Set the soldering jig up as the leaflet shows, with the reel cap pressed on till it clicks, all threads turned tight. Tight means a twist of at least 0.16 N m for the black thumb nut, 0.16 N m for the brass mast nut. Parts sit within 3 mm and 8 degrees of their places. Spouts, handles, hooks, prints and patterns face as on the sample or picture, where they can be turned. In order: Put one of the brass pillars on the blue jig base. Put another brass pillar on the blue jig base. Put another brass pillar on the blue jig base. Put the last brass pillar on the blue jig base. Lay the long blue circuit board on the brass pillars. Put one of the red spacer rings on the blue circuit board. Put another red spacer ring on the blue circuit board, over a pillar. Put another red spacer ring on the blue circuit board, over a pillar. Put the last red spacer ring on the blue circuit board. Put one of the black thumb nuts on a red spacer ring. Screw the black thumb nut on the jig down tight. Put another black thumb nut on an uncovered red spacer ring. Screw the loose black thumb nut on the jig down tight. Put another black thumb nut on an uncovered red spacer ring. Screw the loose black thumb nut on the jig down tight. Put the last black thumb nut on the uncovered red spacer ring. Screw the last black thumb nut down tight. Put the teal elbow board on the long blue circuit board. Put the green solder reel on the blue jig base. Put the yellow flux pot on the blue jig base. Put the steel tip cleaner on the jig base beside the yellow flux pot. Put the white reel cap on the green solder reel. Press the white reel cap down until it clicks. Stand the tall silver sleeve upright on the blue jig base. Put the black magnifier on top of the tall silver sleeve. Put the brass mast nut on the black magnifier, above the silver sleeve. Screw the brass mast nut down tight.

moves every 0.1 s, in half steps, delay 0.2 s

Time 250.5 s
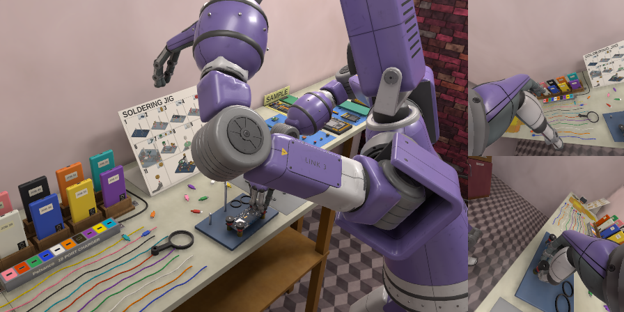C531 R528704518500600500435500424021t514528624i524565625m506564625r490543556e597623574 L481582460500600500594500467096t515512623i521394624m504394625r487393622e501578390

Rt499498500i500502500m500503500
Rt500497500i500503500m500503500
Rt500494500i500506500m500506500r500499502
Rt500493500i500507500m500507500r500499505
Rt501495500r500497507
Rt501497500r500498507
Rr500499505
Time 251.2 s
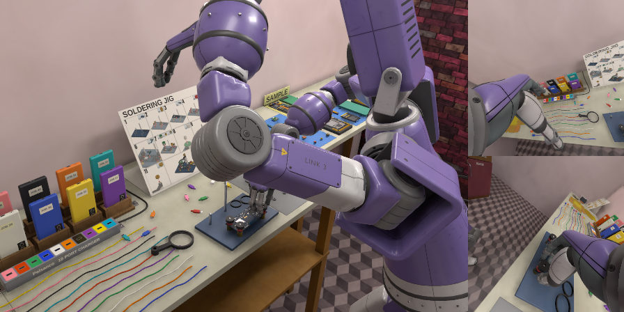C531 R528704518500600500435500424032t514523624i524570625m506570625r490542558e597623574 L481582460500600500594500467096t515512623i521394624m504394625r487393622e501578390

Rr500500503
Rr500500502
hold
hold
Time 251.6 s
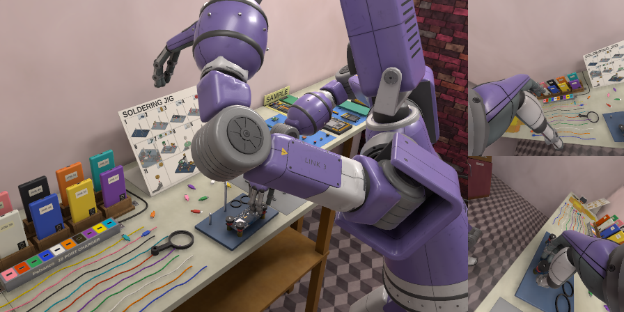C531 R528704518500600500435500424038t515521624i524573626m506573625r490540566e597623574 L481582460500600500594500467096t515512623i521394624m504394625r487393622e501578390

hold
R504500501
R529500501
R549500501
R531500501
R497502505500500498500
R469502517m500493499
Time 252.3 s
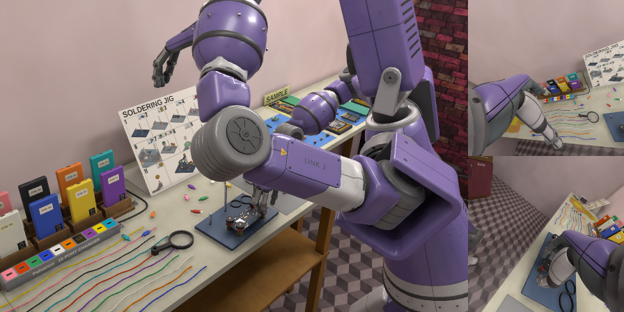C531 R533703518499600500435500424040t515521624i524573626m506577626r490540566e602622575 L481582460500600500594500467096t515512623i521394624m504394625r487393622e501578390

R460500530m500493499
R468500531
R477500519m500497499e484494500
R471500483i499496499m500501500
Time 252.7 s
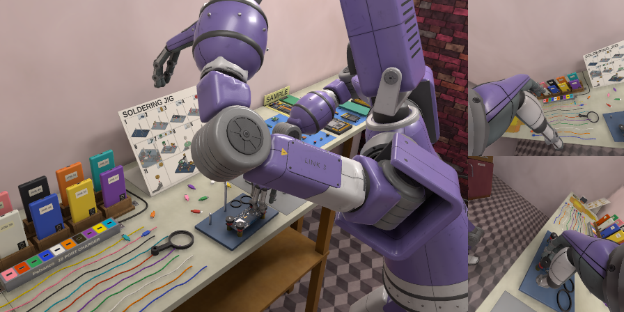C531 R529704521500600500435500424039t515520624i525577626m506572625r490540566e599623574 L481582460500600500594500467096t515512623i521394624m504394625r487393622e501578390

R463500450i499496499m500502500
R482500455
R509500481i500500501
R525500492i500501500
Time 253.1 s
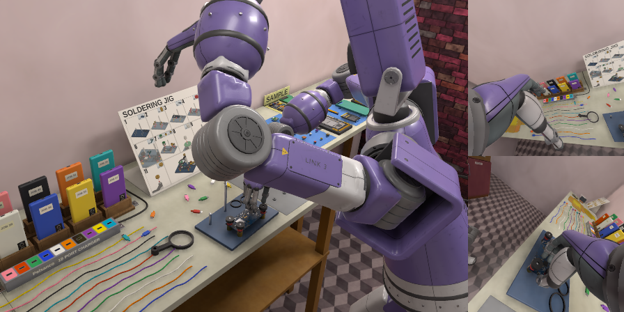C531 R523704518500600500435500424037t515520624i524573625m507572625r490540566e593623574 L481582460500600500594500467096t515512623i521394624m504394625r487393622e501578390

R527500484
R516500475t504504500
R512500476t505506500
R534500506t504508499
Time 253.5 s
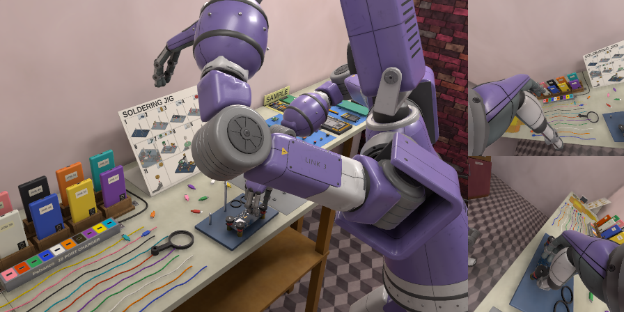C531 R526704515500600501435501424042t512516624i523573625m507573625r490540566e593624574 L481582460500600500594500466096t515512623i521394624m504394625r487393622e501578390

R556500540t501509499
R535500541t499503499
R497500522t498499500
R466502521t498497500
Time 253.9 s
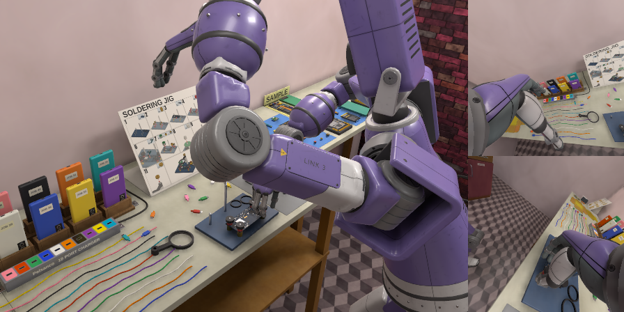C531 R533704516500600500435500424036t517522624i523574625m507573625r490540566e600623574 L480583460500600501594500467096t515512623i521394624m504394625r487393622e501578390

R460502530m499494499
R468500531m499494499
R477500519i500497500e484494500
R471500483i500495500m500501500
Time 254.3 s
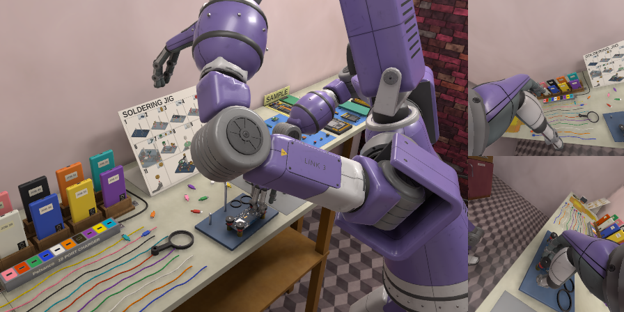C531 R529704520500600500435500424040t515521624i524576625m507575625r490540566e599622575 L480583460500600500594500467096t515512623i521394624m504394625r487393622e501578390

R463500450i500495500
R482500455i500498500
R509500480i500501500
R525500492i500501500
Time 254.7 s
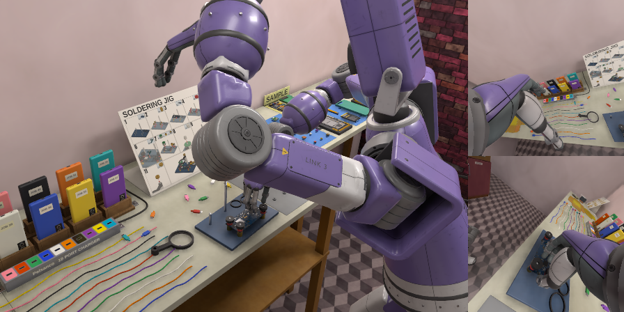C531 R523704518500600500435500424038t515520624i524573625m506573625r490540566e592623574 L481582460500600500594500467096t515512623i521394624m504394625r487393622e501578390

R527500484t504503501
R516500475
R512500476t505506500
R533500508t504508500
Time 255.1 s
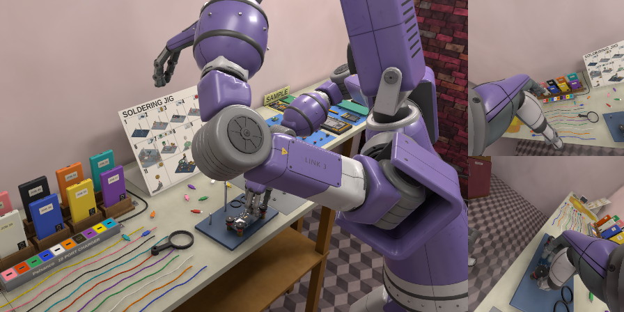C531 R526704515500600501435501424042t512516624i524573625m506573625r490540566e593623574 L481582460500600500594500466096t515512623i521394624m504394625r487393622e501578390

R556500540t502509499
R536500539t499503499
R497500522t498499500
R464502520t498497500m499496499
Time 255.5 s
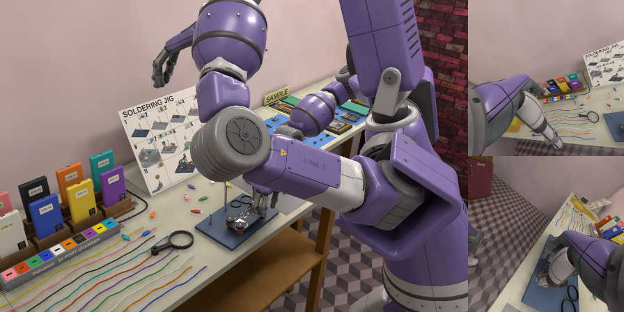C531 R533704516500600500435500424036t517522625i524573625m506573625r490540566e600622575 L481583460500600501594500467096t515512623i521394624m504394625r487393622e501578390

R458502529m499494499
R468500529m499494499
R479500520m500498500e484494500
R471500483i499496500
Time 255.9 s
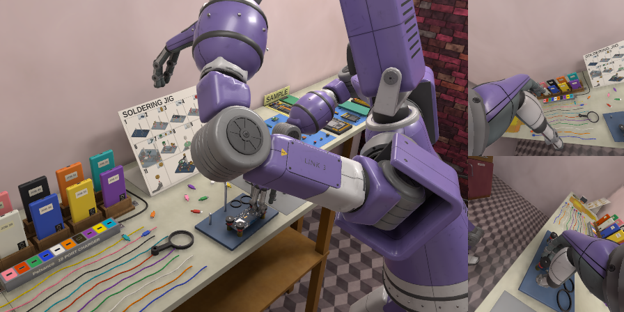C531 R529704520500600500435500424039t516521624i525575626m506574625r490540566e599622575 L481583460500600500594500467096t515512623i521394624m504394625r487393622e501578390

R461500449i499496499m500501500
R468500451i500498500
Ri500501500m500501500
Ri500501500
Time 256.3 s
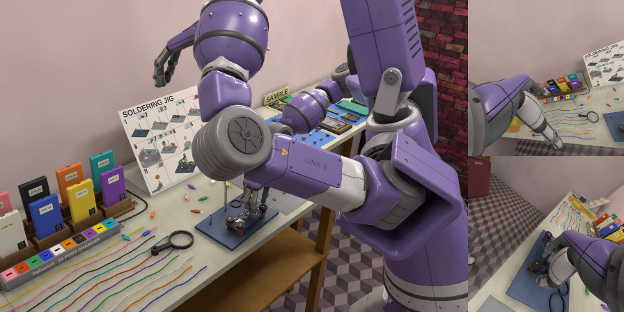C531 R523704518500600500435500424037t516520624i524573625m506572625r490540566e592623574 L481582460500600500594500466096t515512623i521394624m504394625r487393622e501578390

hold
R502500499t502503500
R512500501
R523500499t503503500
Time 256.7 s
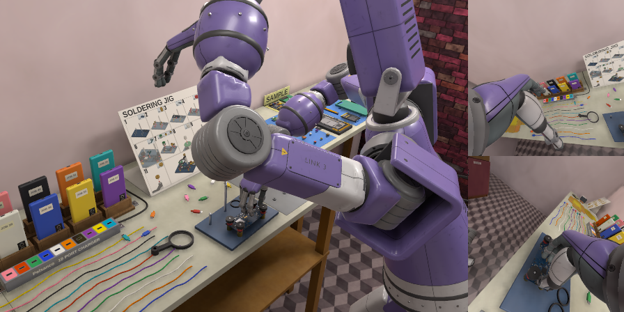C531 R522704515500600500435500424040t513519624i524573625m506573625r490540566e590623573 L481582460500600500594500467096t515512623i521394624m504394625r487393622e501578390

R529500492
R527500484t505502500
R516500475t506505500
R510500476t506507499
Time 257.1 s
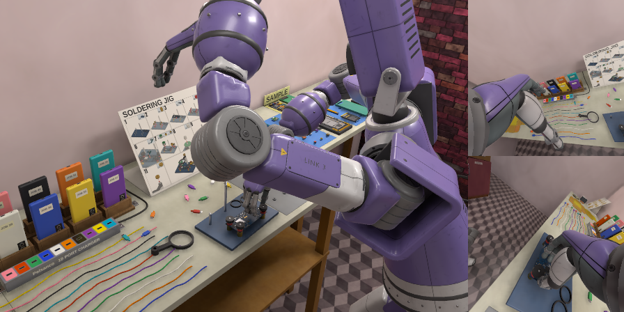C531 R525704515500600500435500424041t511518624i524573625m506573625r490540566e593623574 L481582460500600500594500467096t515512623i521394624m504394625r487393622e501578390

R531500507t503508499
R554500540t501507499
R537500542t498501500
R497500522t497498500
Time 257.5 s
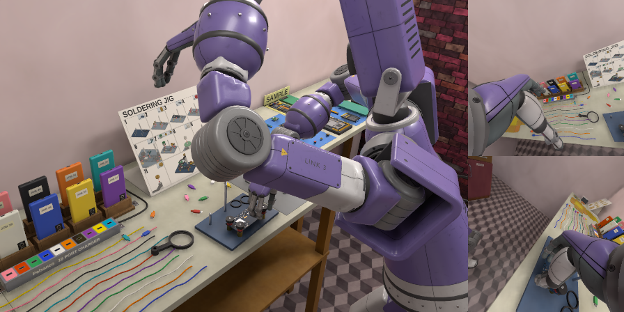C531 R529704512500600500435500424037t518521624i524573625m506573625r490540566e595623574 L481582460500600500594500467096t515512623i521394624m504394625r487393622e501578390

R466500521
R458500529t498497500m499494499
R466500531e480494499
R477502519
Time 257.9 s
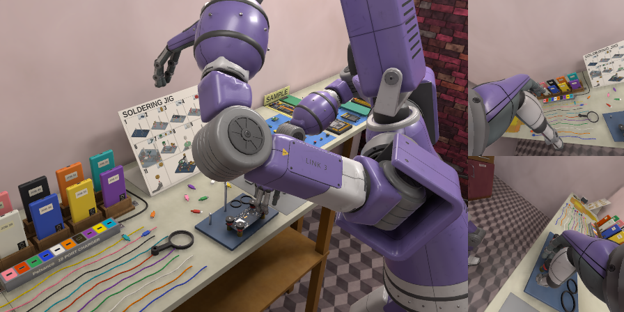C531 R532704519500600500435500424039t516522624i524573625m507578626r490540566e600622575 L481582460500600501594500467096t515512623i521394624m504394625r487393622e501578390

R471502483i500496500m500500501
R463502450i500496500m500501500
R480500454
R509500480i499500500
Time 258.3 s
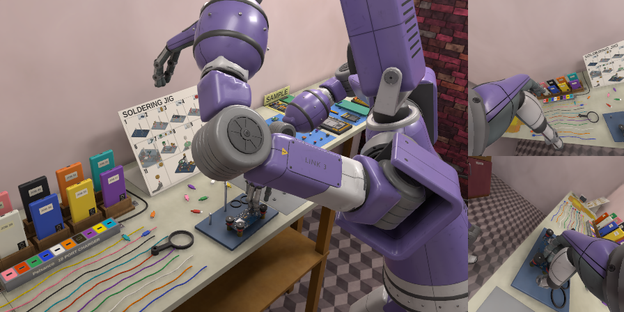C531 R526704521500600500435500424038t515520624i524574625m506572625r490540566e595622574 L481582460500600500594500467096t515512623i521394624m504394625r487393622e501578390

R527500490t502502500i500501500
R526500486
R516500477t505504500
R512500476t504506500
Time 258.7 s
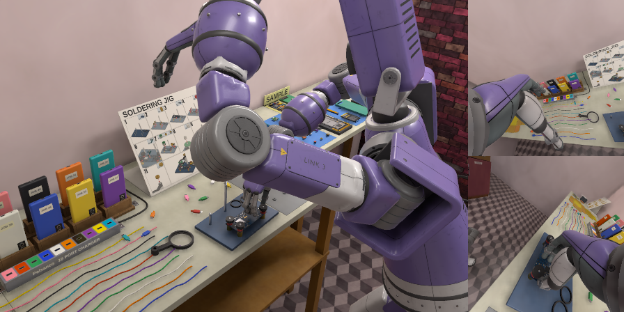C531 R525704515500600501435501424041t512517624i523573625m506573625r490540566e592623574 L481582460500600500594500467096t515512623i521394624m504394625r487393622e501578390

R534500506t503508500
R554500540t501508500
R535500541t499503500
R495500519t498499500
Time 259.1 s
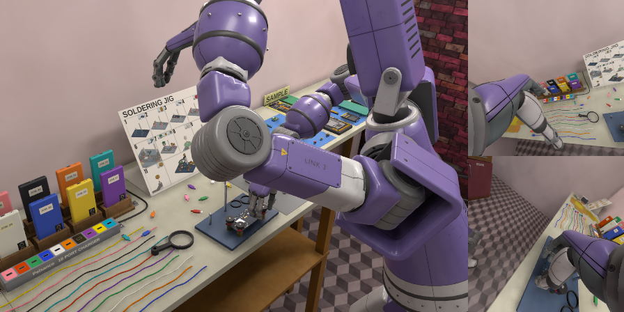C531 R529704513500600500435501424039t517520624i524573625m506573625r490540566e595623574 L481583460500600500594500467096t515512623i521394624m504394625r487393622e501578390

R466500521t498497500e477494501
R460500530m499494499
R468500531m500494499
R477500519i499497500m500498500
